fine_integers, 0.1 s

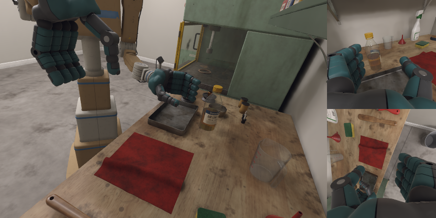R 689 22 276, 25 21 -95, -45 -84 -30, 98, tips 0 -65 181, 43 59 183, 14 59 183, -14 59 183, -43 59 183. L 561 367 124, 84 53 -10, 52 -85 -10, 112, tips 0 70 181, 43 -68 184, 14 -68 184, -14 -68 184, -43 -68 184. Camera 1134 53 421, -80 32 -50, 31 94 11
68885,2160,27639,-27719,7151,-2771,9818,0,-6518,18062,4273,5880,18349,1424,5880,18349,-1425,5880,18349,-4273,5880,18349,56127,36739,12358,-19976,-4646,-17581,11239,0,7020,18065,4273,-6799,18365,1424,-6799,18365,-1425,-6799,18365,-4273,-6799,18365

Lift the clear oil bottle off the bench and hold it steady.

68733,4240,28248,-27489,8312,-2559,8916,0,-6118,18061,4273,5380,18349,1424,5380,18349,-1424,5380,18349,-4273,5380,18349,56151,38925,12284,-19882,-6770,-16635,11407,0,7155,18041,4273,-6808,18361,1424,-6808,18361,-1424,-6808,18361,-4273,-6808,18361
